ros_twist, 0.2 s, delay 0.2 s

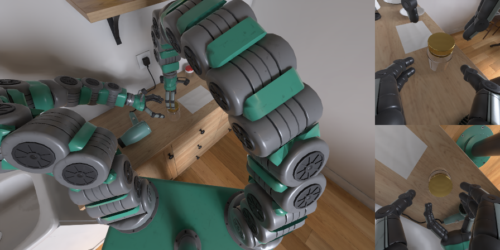R 517 141 942, 0 0 -100, -100 0 0, 87, tips 0 -53 146, 12 52 147, -12 52 147. L 497 207 888, 25 -79 -56, -95 -30 1, 91, tips 0 55 145, 12 -53 147, -12 -53 147. Camera 20 8 1479, 55 6 -84, 12 -99 0

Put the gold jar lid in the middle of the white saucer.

right_twist: {linear: {x: -0.005, y: 0.000, z: -0.003}, angular: {x: 0.00, y: 0.00, z: 0.00}}
right_gripper: {position: 0.088}
right_thumb: {thumb_x: 0.000, thumb_y: 0.000, thumb_z: 0.000}
right_index: {index_x: 0.000, index_y: 0.000, index_z: 0.000}
right_middle: {middle_x: 0.000, middle_y: 0.000, middle_z: 0.000}
left_twist: {linear: {x: -0.001, y: -0.007, z: -0.006}, angular: {x: 0.00, y: 0.00, z: 0.00}}
left_gripper: {position: 0.092}
left_thumb: {thumb_x: 0.000, thumb_y: 0.000, thumb_z: 0.000}
left_index: {index_x: 0.000, index_y: 0.000, index_z: 0.000}
left_middle: {middle_x: 0.000, middle_y: 0.000, middle_z: 0.000}
